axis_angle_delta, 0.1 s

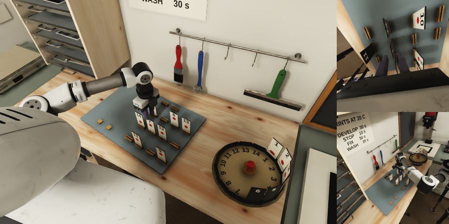R 668 49 155, 0 0 -100, 95 -31 -1, 26. Base. Camera 119 -261 844, 63 25 -74, 31 -95 -5

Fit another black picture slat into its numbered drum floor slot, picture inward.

position: 0.0 0.1 -0.8; rotation: -0.51 0.02 -0.86 0.3
base: 0.0 0.0 0.0
